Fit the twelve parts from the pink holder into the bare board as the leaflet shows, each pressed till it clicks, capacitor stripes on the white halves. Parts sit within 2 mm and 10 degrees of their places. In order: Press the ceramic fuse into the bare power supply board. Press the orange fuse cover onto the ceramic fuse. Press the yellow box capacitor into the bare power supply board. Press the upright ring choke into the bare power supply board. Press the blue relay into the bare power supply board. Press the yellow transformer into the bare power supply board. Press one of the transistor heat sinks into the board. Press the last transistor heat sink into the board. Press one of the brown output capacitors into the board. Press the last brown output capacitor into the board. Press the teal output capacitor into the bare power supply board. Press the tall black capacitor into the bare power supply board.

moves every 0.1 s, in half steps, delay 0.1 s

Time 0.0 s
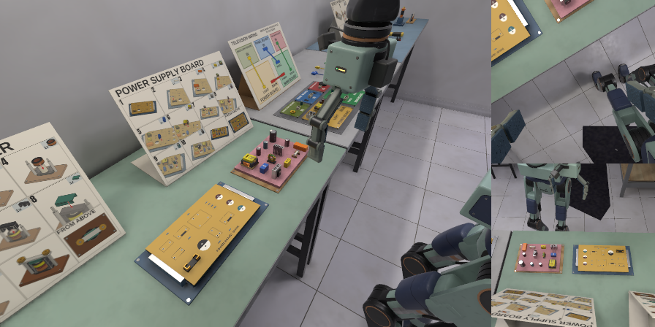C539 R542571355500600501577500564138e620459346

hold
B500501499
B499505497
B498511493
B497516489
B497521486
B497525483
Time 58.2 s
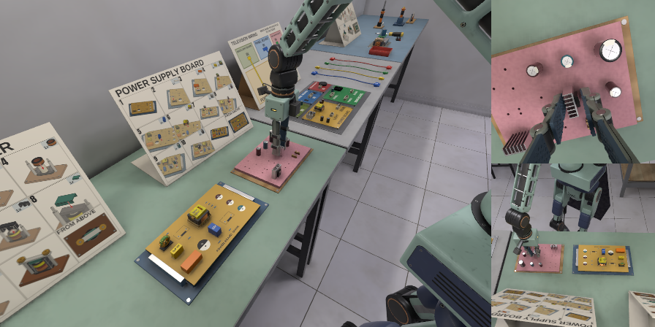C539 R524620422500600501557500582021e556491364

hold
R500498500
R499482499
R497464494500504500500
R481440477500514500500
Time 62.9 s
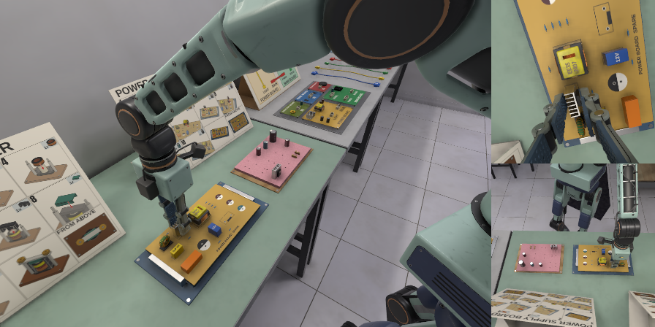C539 R457618346499600500582501443026e526504310

R501492499
R501476499
R503460500
R501448501
R516448512499500499503
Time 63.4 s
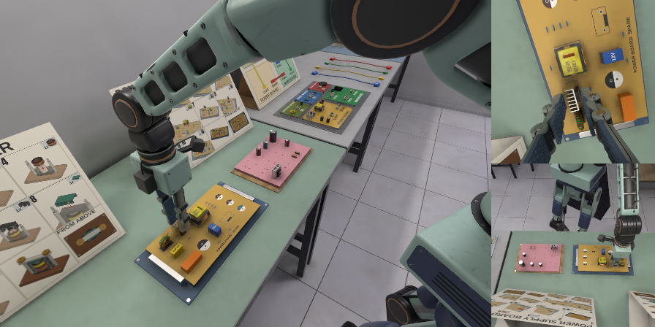C539 R458613346499600500582501443025e527501310

R541458532
R569468555e533452511
R588478573
R598486580
R604492585
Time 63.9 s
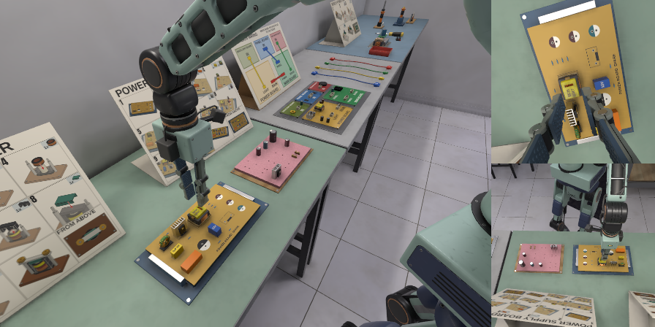C539 R468603355500600500582500443028e535489313

R604498582
R602502581501500499500
R602506584
R602514584
R594526576
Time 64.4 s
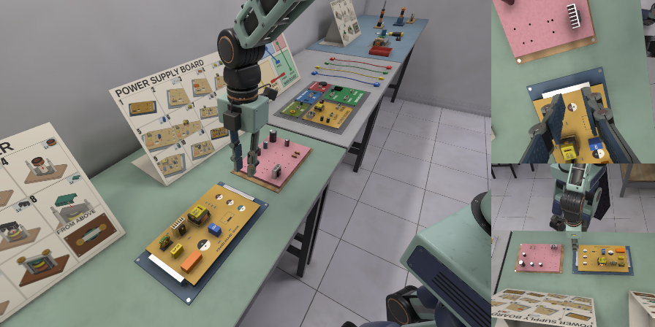C539 R499602379500600500582500443028e546480324

R585538567
R564542551
R537538531
R513526512
R504512504
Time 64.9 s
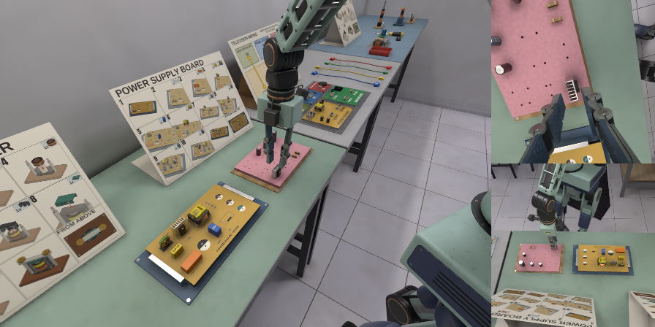C539 R519611395500600500582500443028e548481337

R501502501
hold
hold
R500510500e491508498
R500522500
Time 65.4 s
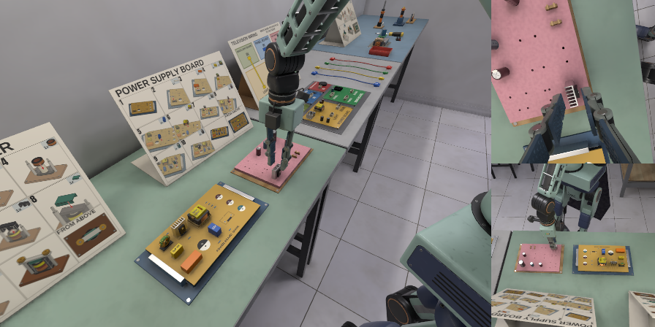C539 R519612395500600500582500443028e548481338

R500532500
R500532500
R500522500
R500512500
R501506499
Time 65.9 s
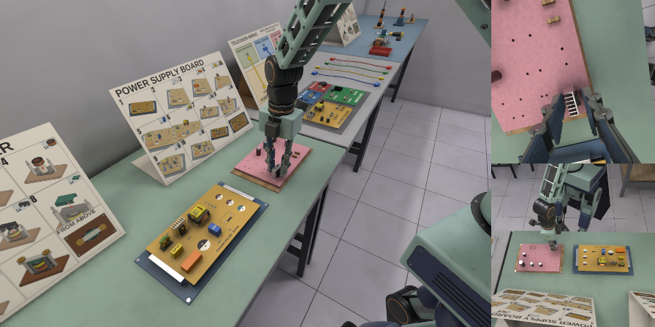C539 R520619395500600500582500443028e545485339

R500502500500500500472
hold
hold
hold
R500496500
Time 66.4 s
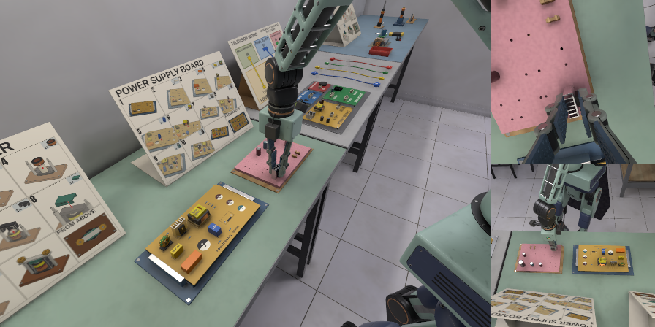C539 R520620395500600500582500443018e544486340

R499484499
R495466493
R478448471
R454440447500500500500
R432458423
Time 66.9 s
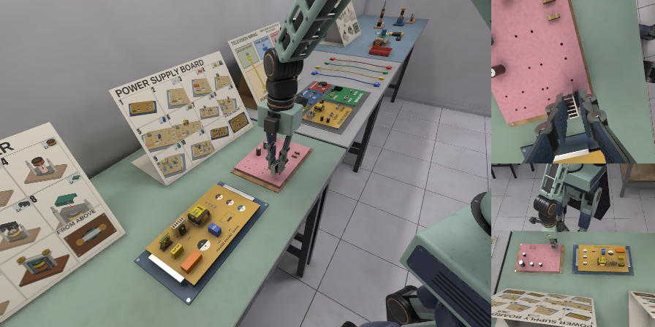C539 R517613393500600500582500443017e547482336

R419484408
R411504402
R413512403
R420518407
R429524418e468530455
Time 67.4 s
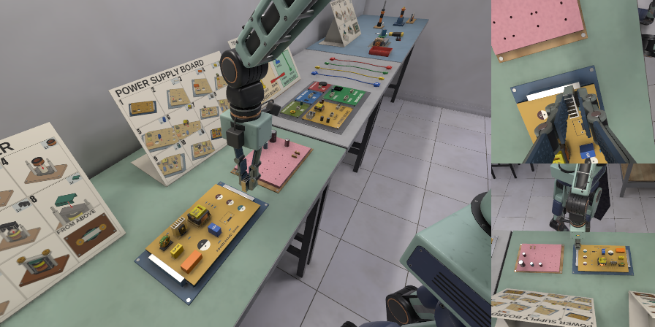C539 R496609369501600501582500443017e542482320

R451528444
R472528469
R490516490
hold
R500498500
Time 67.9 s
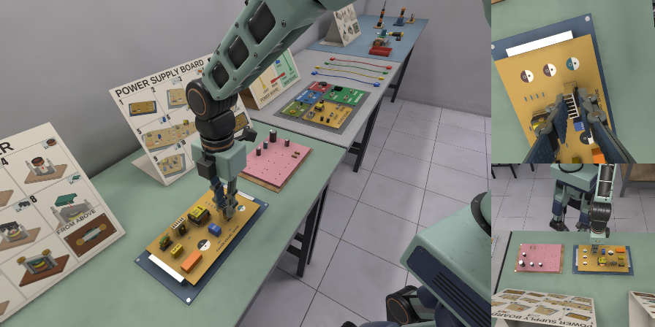C539 R484615356500600500582500443017e536488312

hold
R500500500
R501504501
R501508501
R500510500
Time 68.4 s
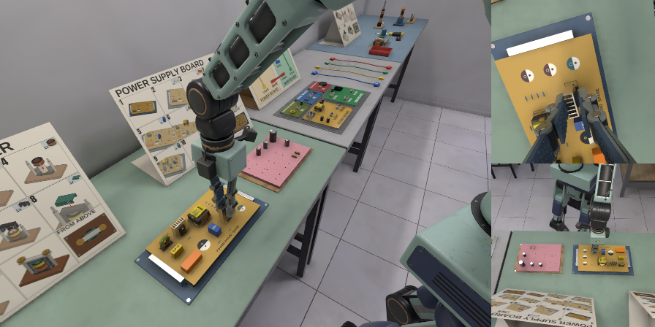C539 R484615356500600500582500443017e537488313

R500510500
R500510500
R500512500
R500508500
hold
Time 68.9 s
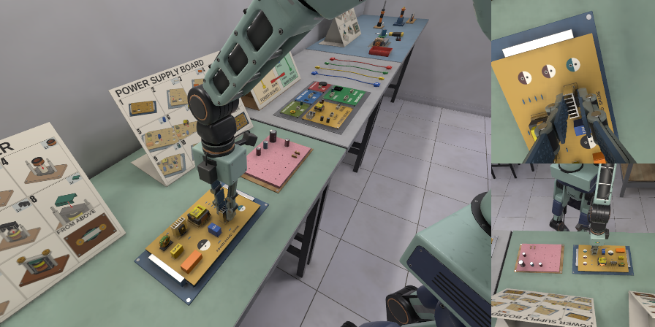C539 R484618356500600500582500443017e535489313

hold
R500514500
R500522500
R500524500
R500520500
R500508500
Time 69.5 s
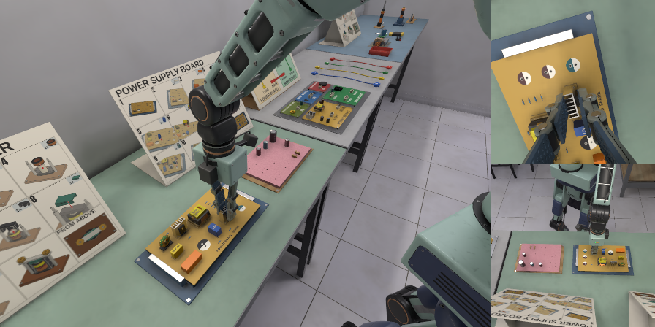C539 R484618356500600500582500443017e535490313

R500496500
R500494500
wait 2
R500494500500500500510
R500494500500500500508
hold
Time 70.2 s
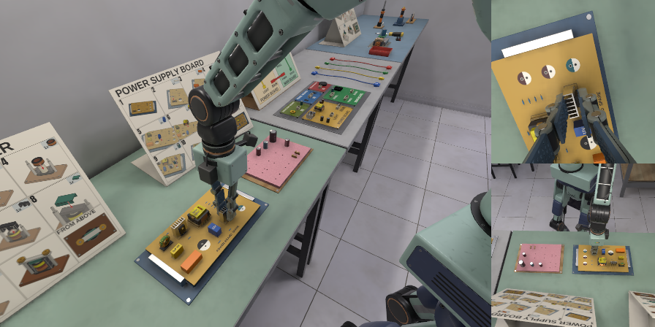C539 R484618356500600500582500443017e536489313

hold
hold
hold
hold
R500502500
R500492500
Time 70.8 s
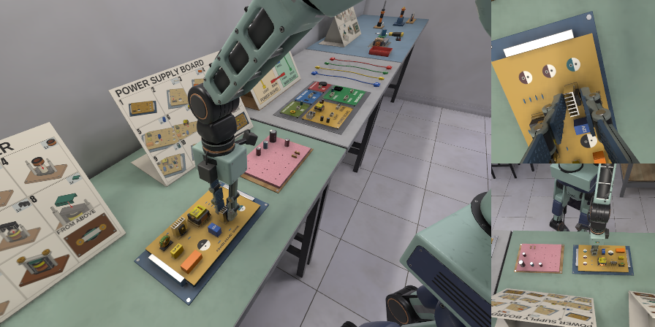C539 R484617356500600500582500443025e536489313

R500476500
R501460501
R503450503
R512452517500494500500
R526462543500482500500
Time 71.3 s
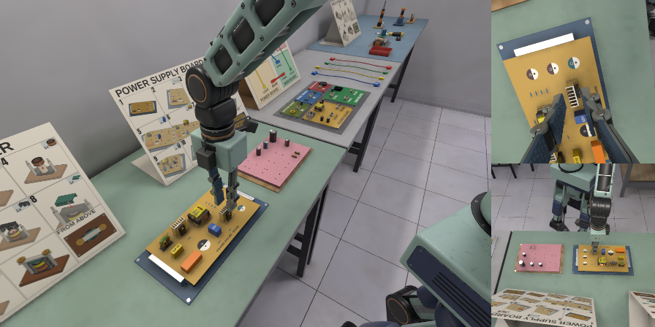C539 R485608356499600500583501444025e539485312

R544472573499472499500
R558480597499464499500
R564488605500460500500
R568494612500458500500
R567496613500456500500
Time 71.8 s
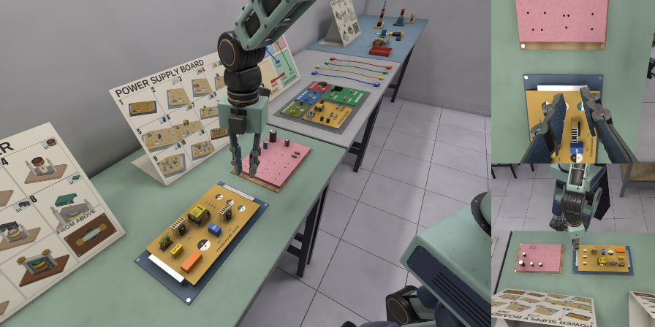C539 R499602379500600500596500471025e546479325

R568498615501456499500
R568500612501456499500
R565504609500458500500e520514567
R564508611501458501500e518520569
R567518611501458501500
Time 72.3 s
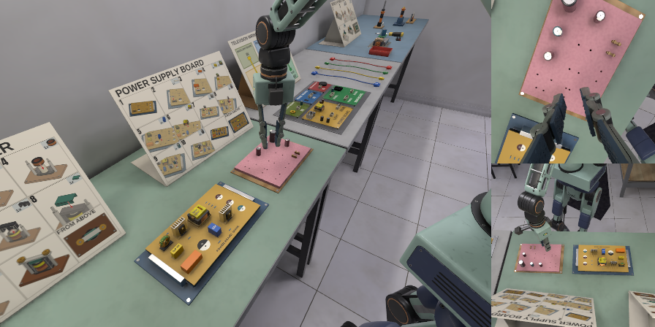C539 R517602410500600500599500512025e552481345

R562528604501460501500
R555542591503464500500
R539546566503474500500
R521542536501486499500
R509526514
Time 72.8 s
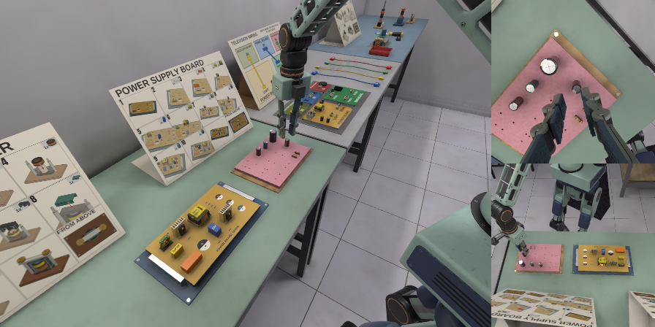C539 R531612433500600500591500541025e557490364

R500512503501498501500
hold
hold
R500510500
R501520501
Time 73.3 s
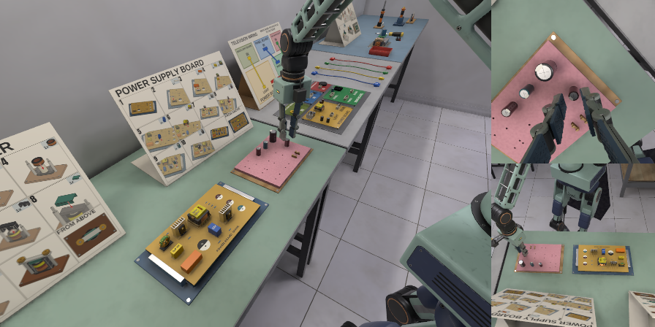C539 R532615434500600500590500543025e557492367

R501524501
R500522500
R500516500
R500510500
hold
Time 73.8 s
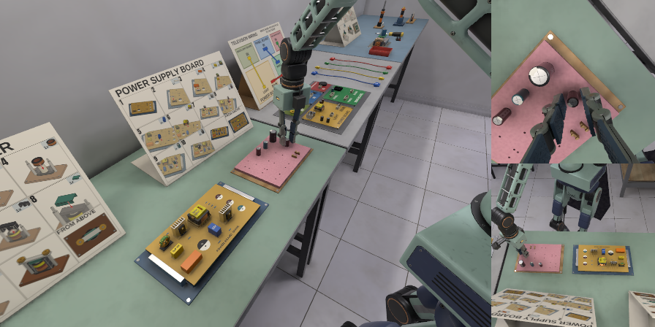C539 R532620434500600500590500543025e556495368

R500502500500500500475
R500500500
hold
hold
R500498500
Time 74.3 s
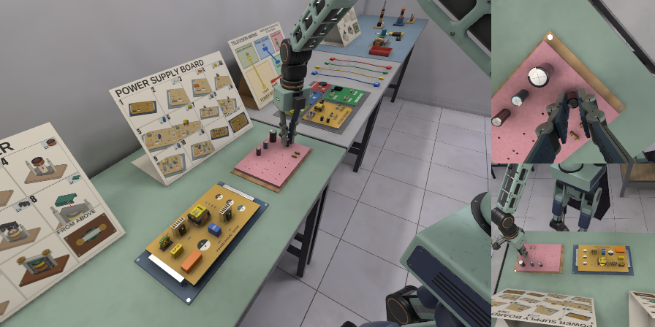C539 R532620434500600500590500543015e556495369

R500486500
R499474499
R491472489500494500500
R482476478500484500500
R463482458500468497500
